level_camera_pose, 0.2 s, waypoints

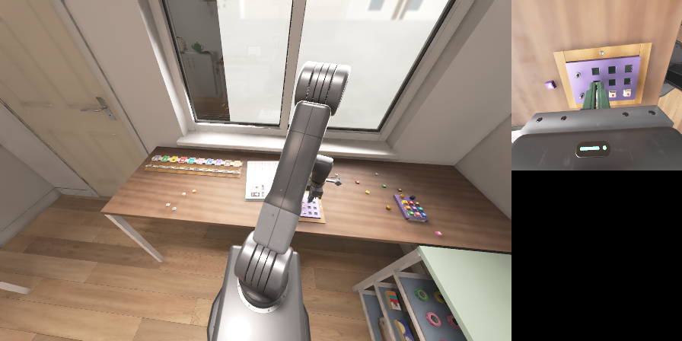R 270 693 507, 0 100 0, -11 0 -99, 3. Base. Camera 739, 0 70 71, 100 0 0
R568673377500600500489500401003 B500500500

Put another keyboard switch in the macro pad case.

R568675377500600500489500401000
